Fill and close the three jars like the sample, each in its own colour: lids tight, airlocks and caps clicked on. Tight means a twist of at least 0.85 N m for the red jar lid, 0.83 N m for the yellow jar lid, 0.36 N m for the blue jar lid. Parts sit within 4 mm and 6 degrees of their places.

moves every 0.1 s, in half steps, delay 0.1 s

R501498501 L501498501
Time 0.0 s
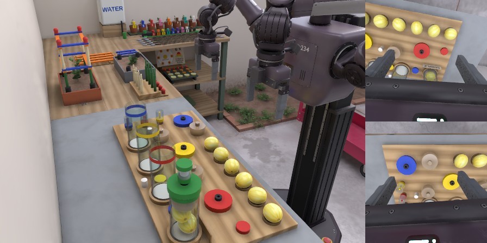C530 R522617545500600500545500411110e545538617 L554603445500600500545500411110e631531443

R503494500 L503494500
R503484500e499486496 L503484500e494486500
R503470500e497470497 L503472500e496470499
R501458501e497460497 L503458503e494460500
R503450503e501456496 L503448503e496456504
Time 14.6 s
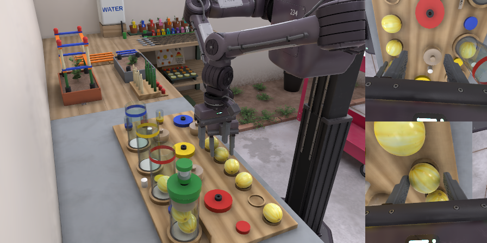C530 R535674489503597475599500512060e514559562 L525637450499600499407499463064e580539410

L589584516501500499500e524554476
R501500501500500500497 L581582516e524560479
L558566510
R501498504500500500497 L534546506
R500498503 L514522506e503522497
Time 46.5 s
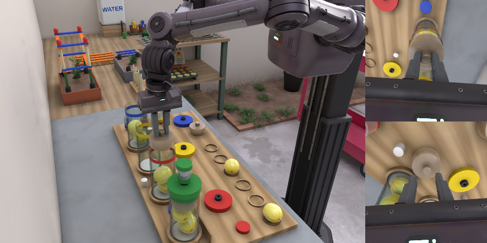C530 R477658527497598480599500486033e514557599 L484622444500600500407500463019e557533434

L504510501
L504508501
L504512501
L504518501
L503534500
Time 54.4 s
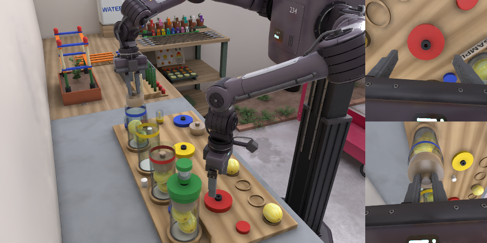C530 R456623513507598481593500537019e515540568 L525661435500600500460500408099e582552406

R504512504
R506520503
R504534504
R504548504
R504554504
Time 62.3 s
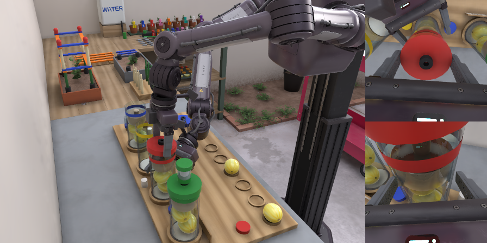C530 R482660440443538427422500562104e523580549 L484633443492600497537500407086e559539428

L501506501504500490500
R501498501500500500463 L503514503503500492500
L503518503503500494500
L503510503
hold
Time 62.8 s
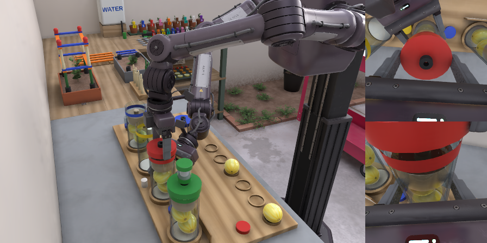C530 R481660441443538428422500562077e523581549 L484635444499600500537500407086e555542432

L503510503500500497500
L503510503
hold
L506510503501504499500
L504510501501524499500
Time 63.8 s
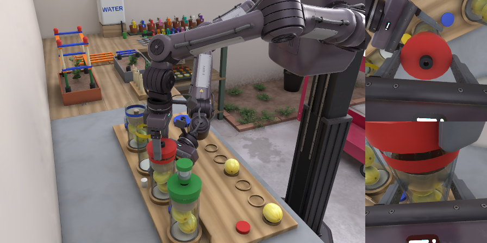C530 R481660441442538428422500562077e523581549 L484635444499600500473500404086e555540434

L504510501499608499500e493512507
L504508501499608499500e493512507
L503508503497610500500e493510507
L503508503497608500500e494510506
L501508501497608500500e493506510
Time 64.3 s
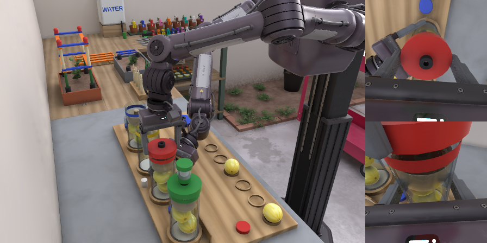C530 R481660441442538428422500562077e523581549 L484635444500600501404500473086e555541433

L501508501499610501500e493502510
L501508501499610501500e493504510
L501508501499608501500e494508506
L501506501499608501500e494508506
L501506501499610501500e494508506
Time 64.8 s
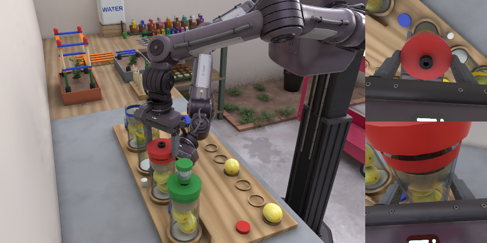C530 R481660441442538428422500562077e523581549 L484636444500600500426500567086e554540434

L501506501499610501500e496508504
L501506501499608501500e494508506
L501506501499608501500e494508506
L501506501499608501500e496508504
L501506501500610500500e497510503
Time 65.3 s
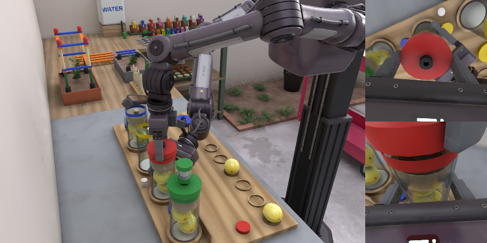C530 R481660441442538428422500562077e523581549 L484636444501600500518500598086e554540434

L500506503500610500500e496510504
L500504503501608501500
L503504503501608501500e496504504
L501504504501610501500
L503504503500606500500
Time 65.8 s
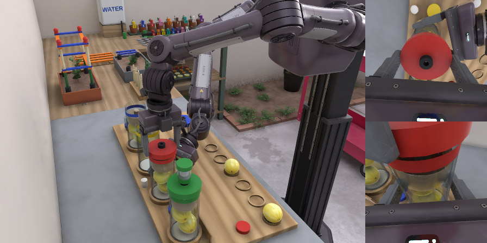C530 R481660441442538428422500562077e523581549 L484636444500600500593500536086e554540434

L501504504500588500500
L503504503500566500500
L503504503500538500500
hold
hold
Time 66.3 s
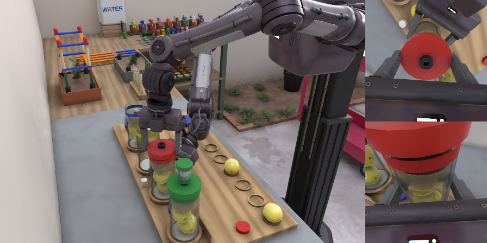C530 R481660441442538428422500562077e523581549 L484636444500600500597500477086e554536436

L501498501500500500500
hold
hold
hold
L503498503499500501510
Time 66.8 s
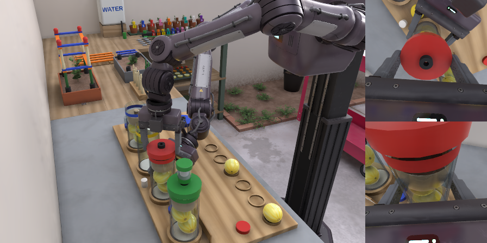C530 R481660440442538428422500562077e523581549 L484636443500600500597500477086e554536436

L503498503500500500509
hold
hold
hold
L503500503500484500500
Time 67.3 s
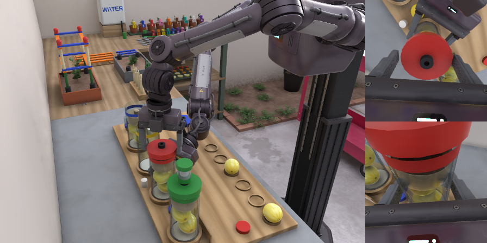C530 R481660441442538428422500562077e523581549 L484636444500600500597500477095e554536436

L503504503500460500500
L503504503499434501500
L503500503499412501500e496538490
L504498501500404500500
L506500500500402500500
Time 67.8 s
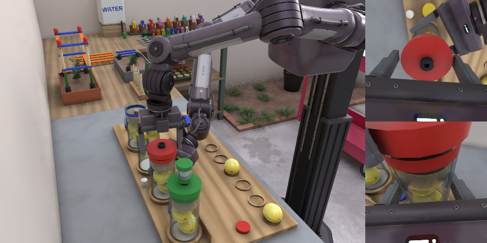C530 R481660441442538428422500562077e523581549 L484637444500600500594500533095e554540434

L501498501500402500500
L503498503500402500500
L503498503500402500500e496520501
L503498503499402501500e496512504
L503500503499400501500e494502508
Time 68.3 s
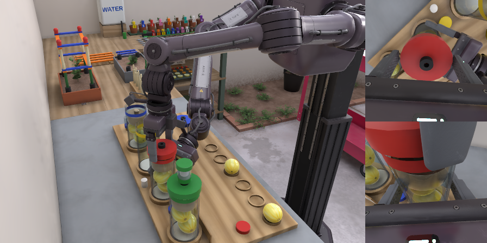C530 R481660441442538428422500562077e523581549 L484637444500600500530500595095e555547432

L503498503500400500500e494502508
L503496503500402500500e494504508
L503500503500402500500e494498511
L503498503500402500500
L503496503500402500500e493502510
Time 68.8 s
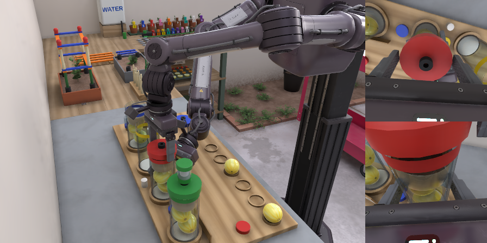C530 R481660440442538428422500562077e523581550 L484637444500600500440500580095e555546432

L504498501500416500500
L503500503500436500500
L504502501500462500500e493504510
hold
hold
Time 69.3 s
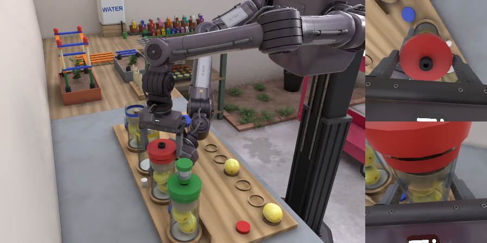C530 R481660440442538428422500562077e523581549 L484637443500600500405500533095e555547432

L503498503500500500479
hold
hold
hold
hold
hold
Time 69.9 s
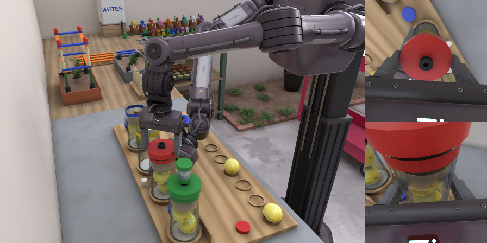C530 R481660440442538428422500562077e523581549 L484637443500600500405500532086e555546432

hold
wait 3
L503498503
hold
L503496503
hold
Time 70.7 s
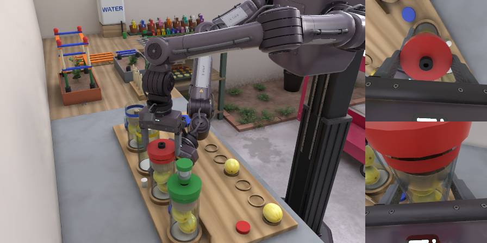C530 R481660440442538428422500562077e523581549 L484637443500600500405500532086e555546432

hold
L503496503499522501500
L503496503499548501500
L503496503500568500500
L503496503500584500500
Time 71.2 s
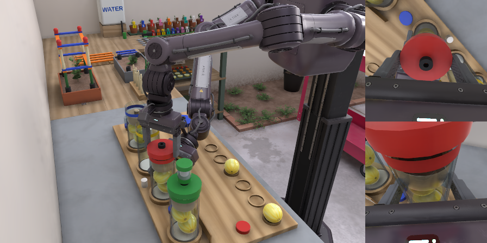C530 R481660440442538428422500562077e523581549 L484637443500600500416500554086e555545432

L503496503500592500500
L503496503500592500500
L503496503500592500500
L503496503500592500500e494496511
L503496503500592500500e496504507
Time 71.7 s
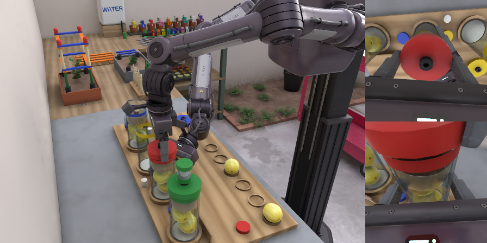C530 R481660440442538428422500562077e523581549 L484637444500600500486500599086e555541434

L503496503500592500500e497508503
L503496503500592500500
L503494503500588500500e496504507
L503494503500568500500
L503494503500544500500
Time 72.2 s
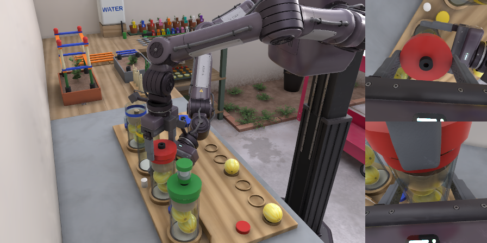C530 R481660440442538428422500562077e523581549 L484637444500600500564500577086e555541434

L503494503500532500500
L504494504499530501500e496506504
L503494503499530501500
L504494501500532500500
R503498503 L504494501500534500500
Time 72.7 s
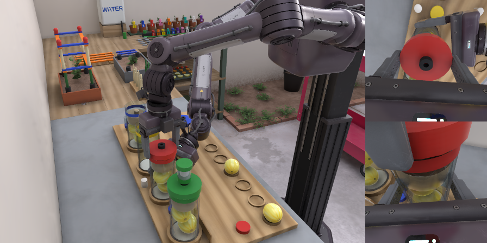C530 R481660440441538429423500564077e523581549 L484637444500600500584500555086e555541434

L504494504500532500500
L503494503500522500500
hold
hold
hold
L504494504499500501500
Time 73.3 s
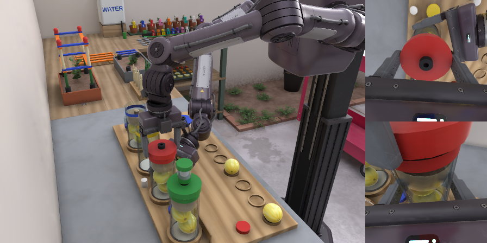C530 R481660440440538430424500565077e523582549 L484637443500600500591500542086e555540434

R503498503499492501527 L504494504499494501511
L503494503500496500500
hold
L503494503500500500500
hold
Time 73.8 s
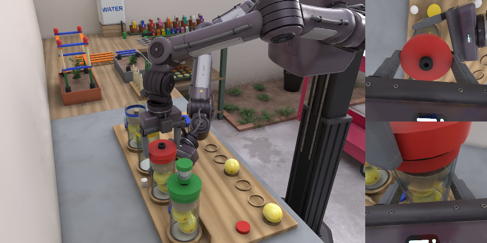C530 R482660440442538428422500562077e523581549 L484637444500600500589500545093e555540434

hold
hold
hold
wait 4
R503496503
hold
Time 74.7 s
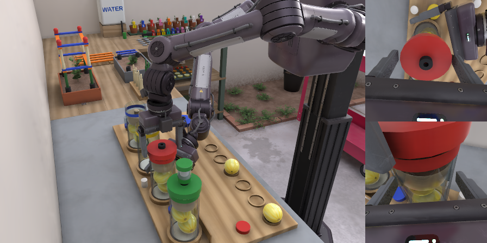C530 R482660440442537427422500562104e523581549 L484637444500600500589500545097e555539434

R503496503
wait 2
R514490520e491498520 L503474503500498500500
R528480537e480496542 L504448504501496501500
R534474545e479500555 L513426510506490503500
R535474547e481498552 L527420516508484506469
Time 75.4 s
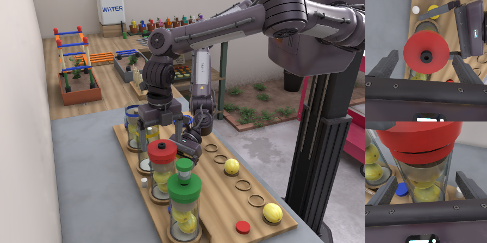C530 R485657445442537427422500562104e521580554 L484629444499600501588500547097e556536433

R538474550500502500500 L542440520508482506500e541484454
R538472558500506500460 L556474526510482504500e547502445
R534474585500514500460e484490566 L575514533513476507500e557520432
R523474612500520500460e488500582 L586542541514472511500e570534425
R506478629499524499500e498514595 L593558546513470513500e572544434
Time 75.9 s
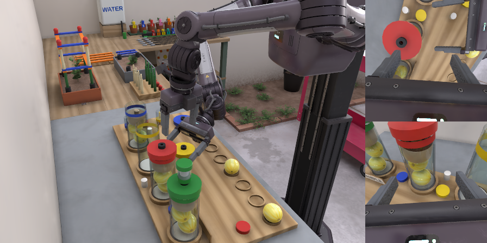C530 R495650464437538432426500568104e515577570 L499622450491599510577500564082e570533418

R488486633497528500500e511532605 L590564546513472513500
R472496634501530499460e518530598 L589570544511480509500
R461504634504532496470e524520598 L589574541507486504500
R453512631509530486500e531508610 L588576537503492503500
R451518624514528475500 L585574537
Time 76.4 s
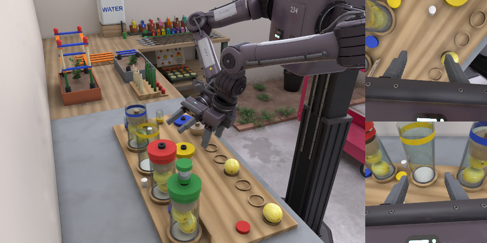C530 R489648500423542452447501585062e518581597 L524641462480597516562500578066e587545404

R453516611516522470500 L576568534
R457518602516518470500 L566560530
R457520599514512469500 L554552526
R454522599516506465500 L537544517
R451524604517502463500 L523532511
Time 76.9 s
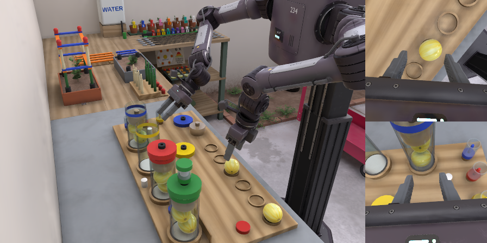C530 R476653529432568472462501593046e530580624 L541659470480597516562500579066e590555402

R449524607516500465500e504470518 L511516506
R449520599514500469500
R463514573510500479500
R477510545506500489500
R491504520
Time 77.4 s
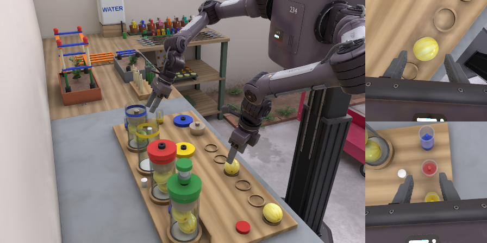C530 R463659553453586481463500593046e533574629 L543662471480597516562500579066e589557402

hold
R503498500500500500500
hold
hold
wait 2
R503500497 L501500499
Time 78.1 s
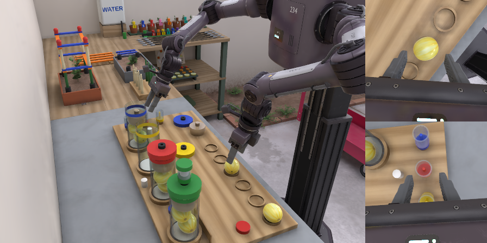C530 R463659555454587481463500593046e533574629 L543662471480597516562500579066e589557402

R501500496 L501500496
R503500497
hold
L501498501
R501500501e497510497
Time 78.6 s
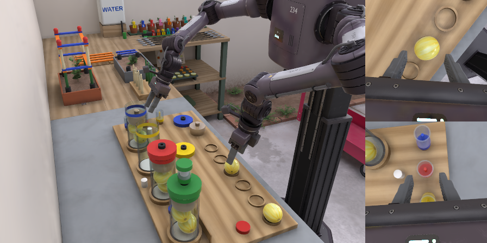C530 R463659554454587481463500593046e532574629 L543662470480597516562500579066e590557402

R493518496
R479542487
R475548486
R479540490
R489522494
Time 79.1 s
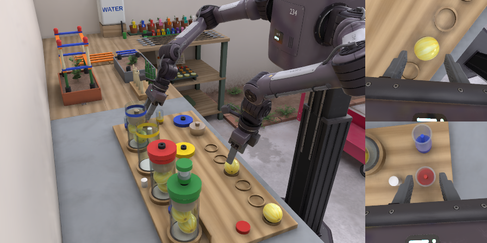C530 R458668552454587481463500593046e530579625 L543662470480597516562500579066e590558402

hold
R504498501
R504498501500500500474
hold
R500498500
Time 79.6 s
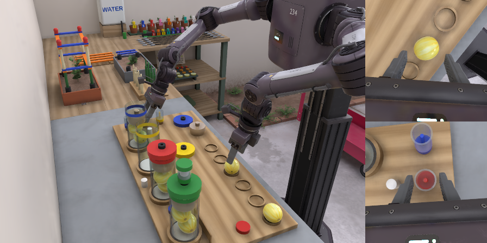C530 R457670552454587481463500593046e529580623 L543662470480597516562500579066e590558402

R500498500
hold
hold
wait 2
R504476496
R510454490
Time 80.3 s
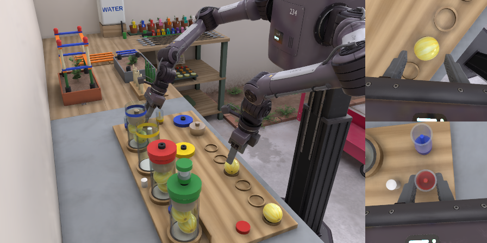C530 R457670551454587481463500593033e529580623 L543662470480597516562500579066e590558402

R526438466500496500500
R544430445500490500500
R553424431500484500500
R557424424500482500500
R558426423500480500500
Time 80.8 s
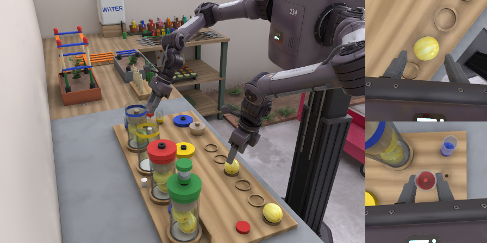C530 R467652539456587477455500589033e528576623 L543662470480597516562500579066e590558402

R558426420500478500500
R557428415501476499500e465476450
R554432413501474499500
R547438408500474500500
R543442401500474500500
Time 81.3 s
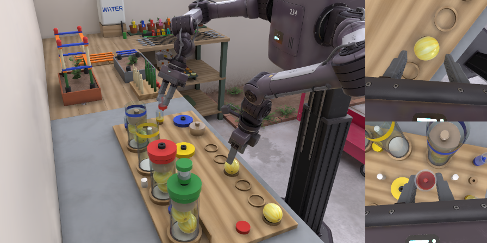C530 R481632515462587468436500577033e520571612 L543662470480597516562500579066e590558402

R533446394500474500500
R523452390500474500500
R515462387500474500500
R508468385499476501500
R499476385499478501500
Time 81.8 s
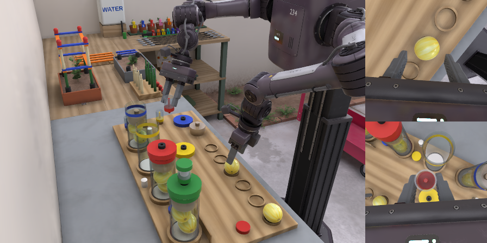C530 R488620485471587460419500559033e513566588 L543662470480597516562500579066e590558402

R492482384499478501500
R489486384497480500500
R489490387497482500500
R488494400499486501500
R490502419499490501500
